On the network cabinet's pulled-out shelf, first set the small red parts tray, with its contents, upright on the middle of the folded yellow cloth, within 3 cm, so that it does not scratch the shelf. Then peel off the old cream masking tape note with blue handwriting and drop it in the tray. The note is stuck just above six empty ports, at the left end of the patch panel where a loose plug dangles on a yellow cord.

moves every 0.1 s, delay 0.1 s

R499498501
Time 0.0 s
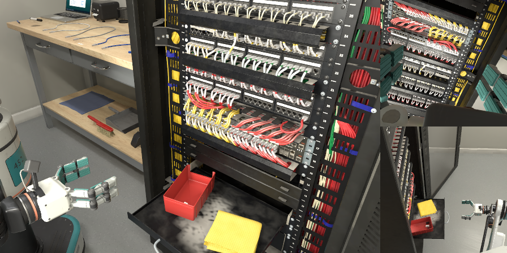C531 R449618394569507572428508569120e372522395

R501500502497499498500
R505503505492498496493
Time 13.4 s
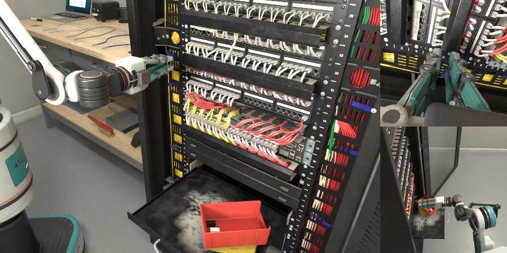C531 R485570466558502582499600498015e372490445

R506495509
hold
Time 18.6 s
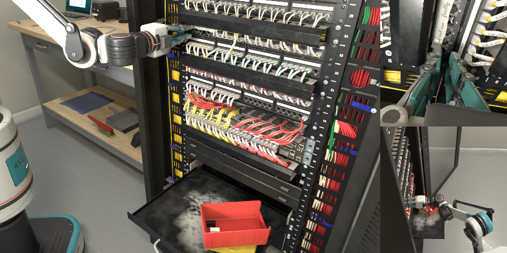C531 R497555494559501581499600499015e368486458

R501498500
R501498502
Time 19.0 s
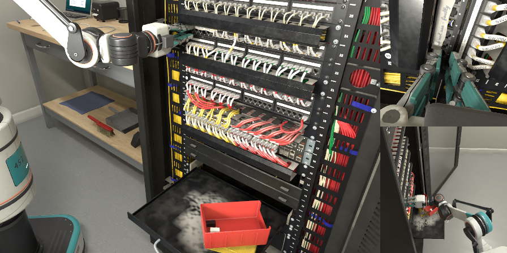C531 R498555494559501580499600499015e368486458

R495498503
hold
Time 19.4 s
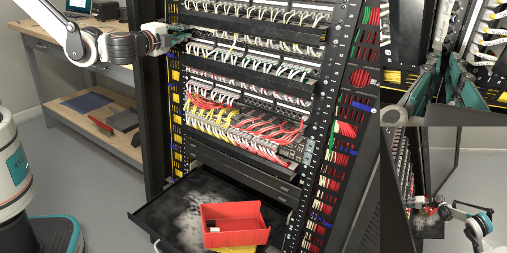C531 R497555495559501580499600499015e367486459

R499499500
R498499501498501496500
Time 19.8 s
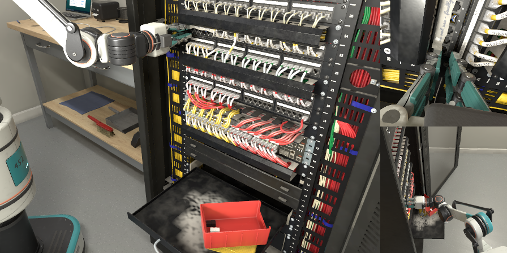C531 R497555495560500580504600497015e367486459

R498501502491505486500
R499501501491505485500
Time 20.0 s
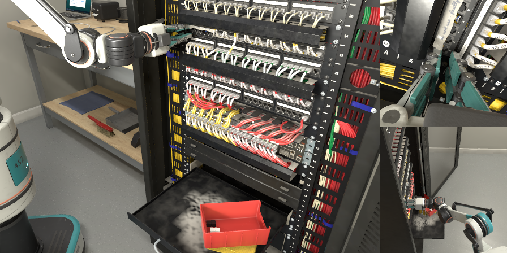C531 R497556496563499578514598489015e367485459

R499501501490505485500
R500500500489505486500
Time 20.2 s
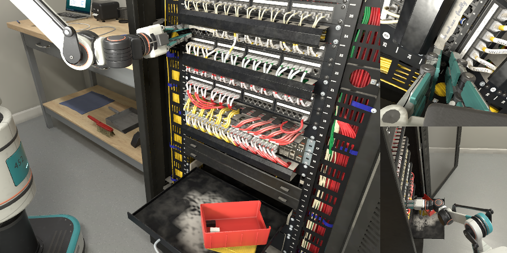C531 R497556496566497575525595482015e367485460

R500499499488505486500
R501498499487505487500
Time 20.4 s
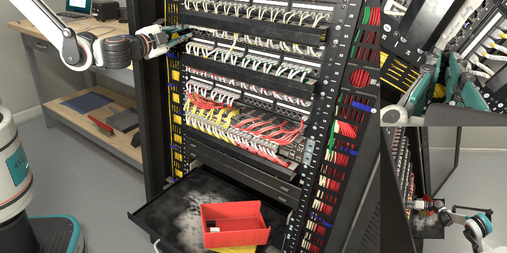C531 R497557496568496573534590473015e367485460

R501498499487505488500
R501497499487505488500
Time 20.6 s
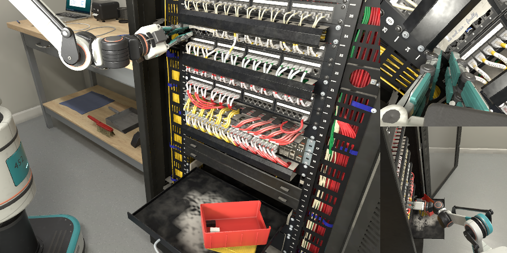C531 R497557496571497571541583462015e366485461

R501496498487505488500
R501496497486505488500
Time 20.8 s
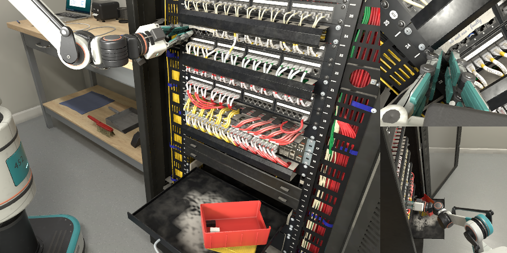C531 R498556496573497568547575453014e365484461

R502496497486504489500
R502497497486503490500
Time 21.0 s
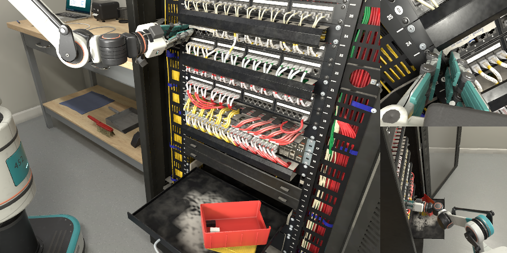C531 R498556495575497566552564443015e364484462

R501497497485502489500
R501498497485502489500
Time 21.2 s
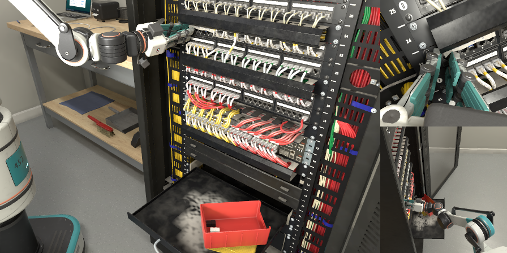C531 R499555495576499565555553436015e363483462

R501498496486501490500
R502499495486500490500
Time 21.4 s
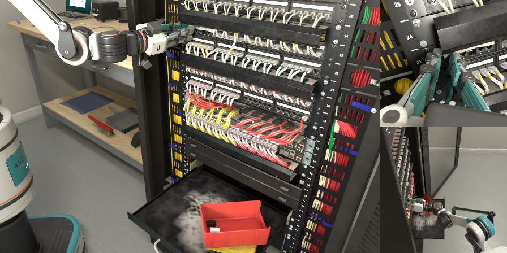C531 R499555494577499564558541430015e362483462

R503499493486500489500
R504499493486500489500
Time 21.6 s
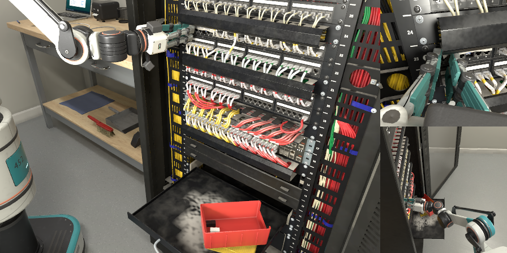C531 R500555493577500564561528426015e362483462

R504498493487500489500
R504498495489500490500
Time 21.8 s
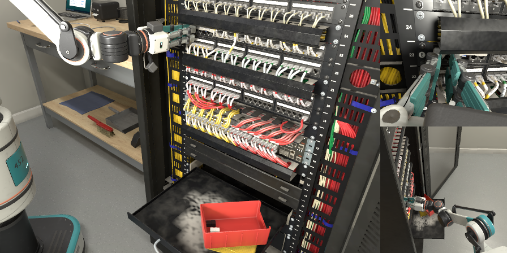C531 R501555492577500564563515424015e363483461

R503499499492500493500
R502499501495500496500
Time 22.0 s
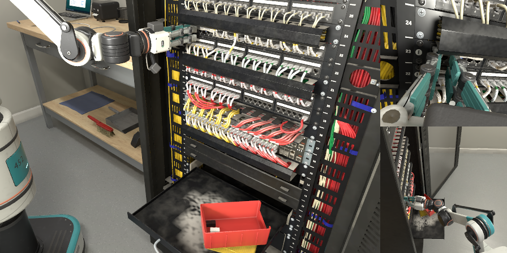C531 R502555491577500564564504423015e364484461

R500498501498500498500
R499498500
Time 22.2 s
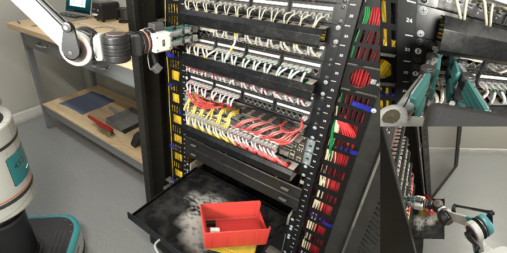C531 R503555491577500564564500423015e364484461

hold
hold
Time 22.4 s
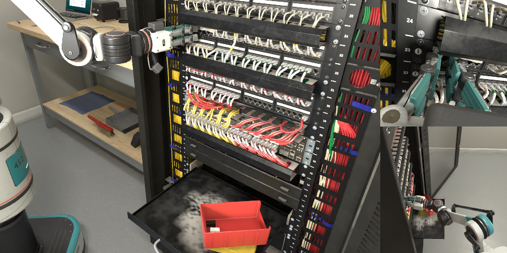C531 R503555491577500564564500423015e364484461

R499499501
R498499502500500500485
hold
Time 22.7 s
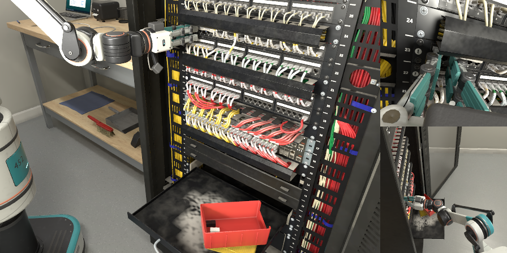C531 R503555491577500564564500423015e364484461

hold
R499498500
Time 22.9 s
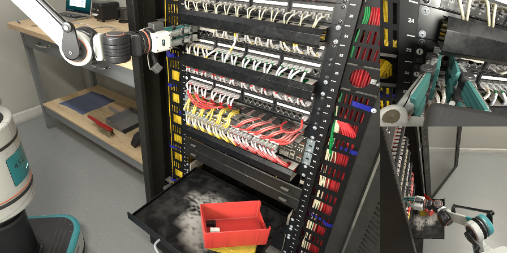C531 R503555492577500564564500423014e364484461

hold
hold
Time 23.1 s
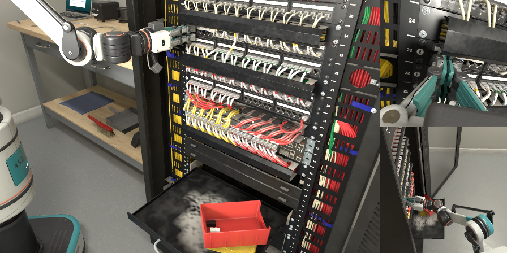C531 R502555492577500564564500423000e364484461

R499498498
R499498493
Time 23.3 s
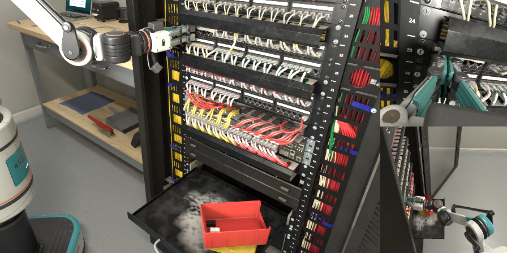C531 R502555492577500564564500423000e364484461

R499498487500501500500
R499498482
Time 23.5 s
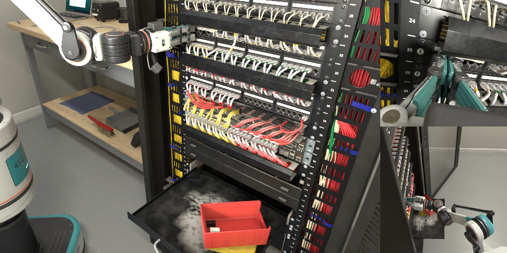C531 R502555491576500565565500424000e364484461

R501498479
R501498477
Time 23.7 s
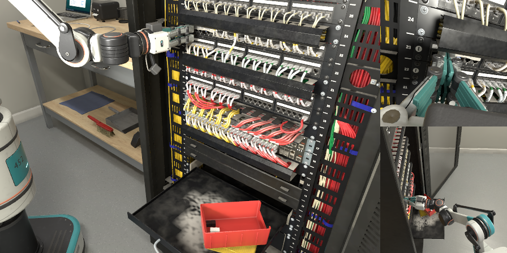C531 R501555488576500564564500424000e364484460

R498498474
R497498471
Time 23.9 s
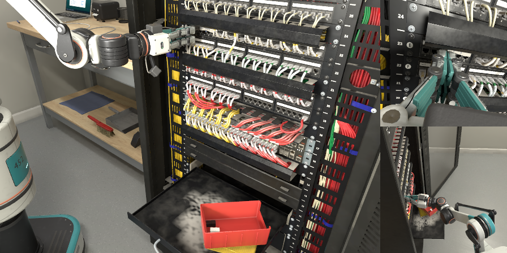C531 R502555483577500564564500423000e364484458

R497498470
R495498469
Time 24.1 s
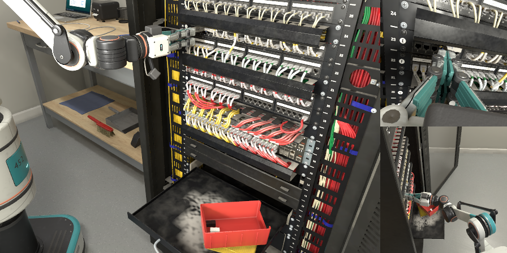C531 R502555477577500564564500423000e364484456

R496498470
R492499470
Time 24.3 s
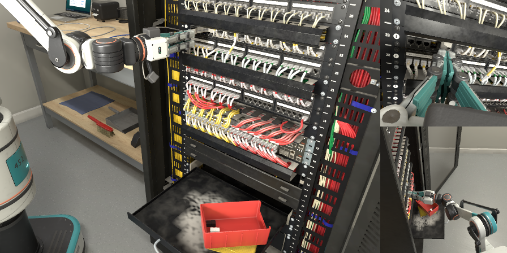C531 R502555470577500564564500423000e364485454

R489499472
R487499477
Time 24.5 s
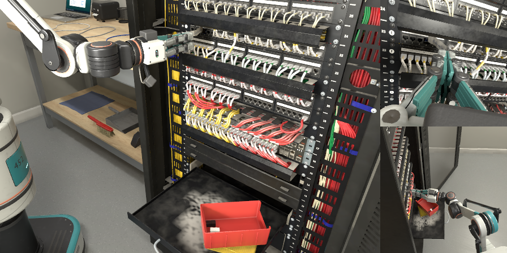C531 R500555463577500564564500423000e364485452

R487499484
R492498492
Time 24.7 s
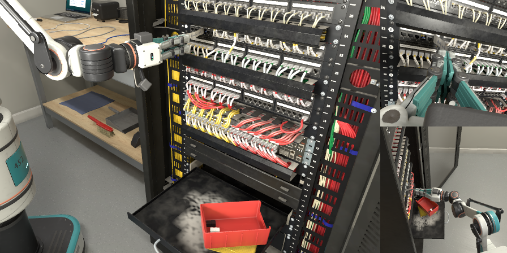C531 R498555458577500564564500423000e363485450

hold
R499499501
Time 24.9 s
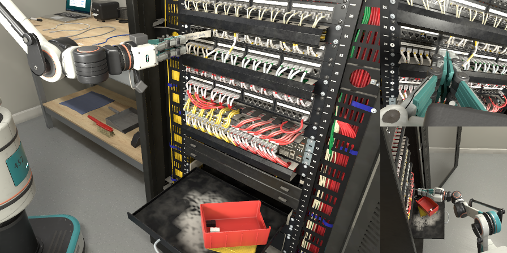C531 R496555456577500564564500423000e362485449

hold
hold
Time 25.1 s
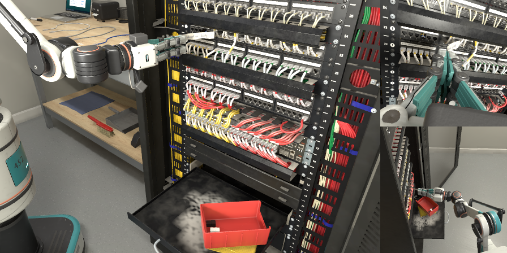C531 R496555456577500564564500423000e363485449

hold
R492500492
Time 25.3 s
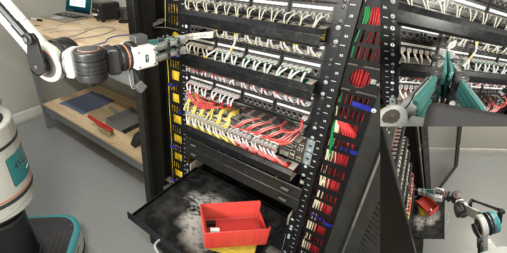C531 R496555456577500564564500423000e363485449

R485503483
R478509473502502502500
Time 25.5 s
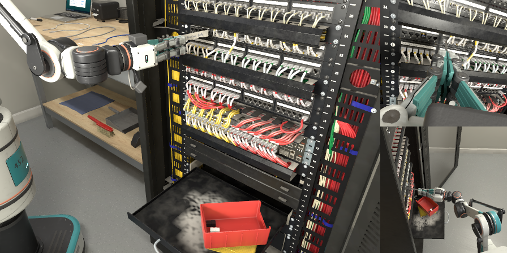C531 R495556454577500564564500423000e362484449

R477516467504505505500
R484527467509509510500
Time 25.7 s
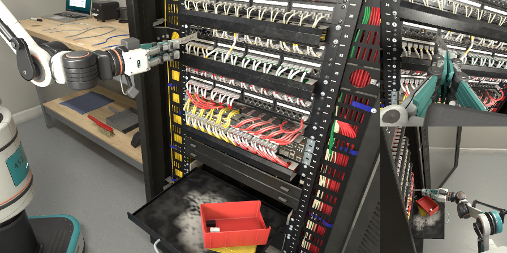C531 R490558449578500562562502422000e361484447

R494536470513513515500
R500541472514516518500
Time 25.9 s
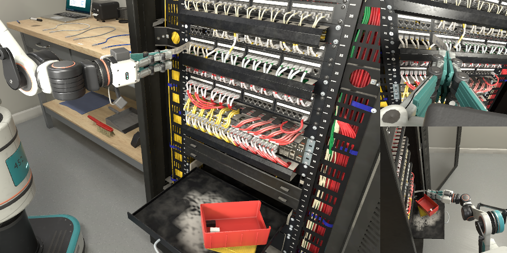C531 R486564441582502558557511419000e362485444

R500541473515517518500
R500541475515517518500
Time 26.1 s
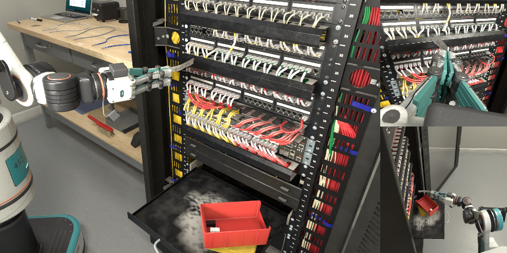C531 R487573435587507548545527415000e364487442

R502541476515517519500
R505541479515517519500
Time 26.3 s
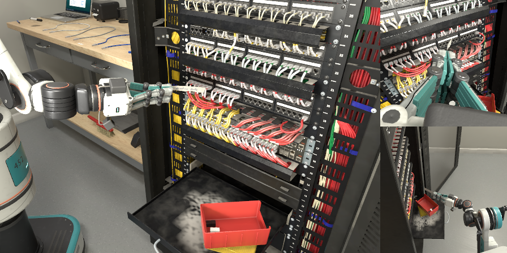C531 R487582429592513538529542414000e367489440

R506541482515517519500
R509541485514517519500
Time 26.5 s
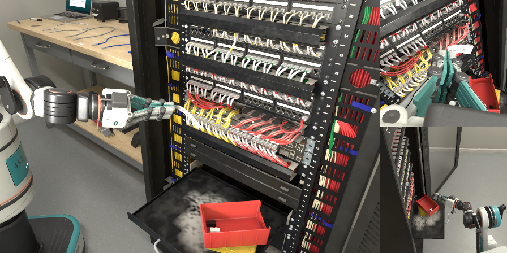C531 R488592424593523528512555418000e370491439

R511541487514517518500
R514540491515517518500
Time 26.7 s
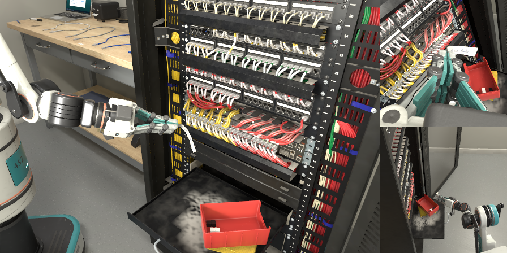C531 R490601420592533520493565424000e374493438

R516540494516517518500
R518541498516517519500
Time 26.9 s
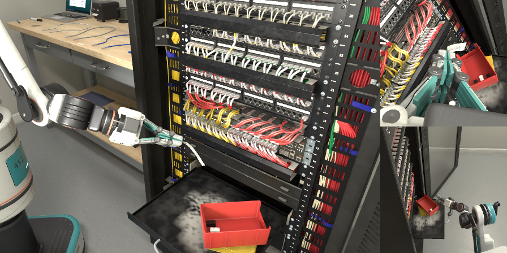C531 R493611418589543512475571434000e378496438

R520541500515517519500
R522540501515517518500
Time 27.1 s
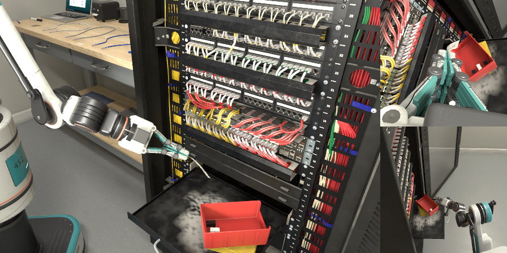C531 R497620417584554507457573447000e383499439

R523540502515516518500
R522538503515516517500
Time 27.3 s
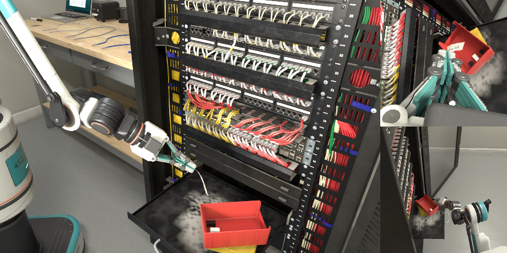C531 R503630417576565504441571462000e389504440

R520535503514515516500
R514526502510511512500
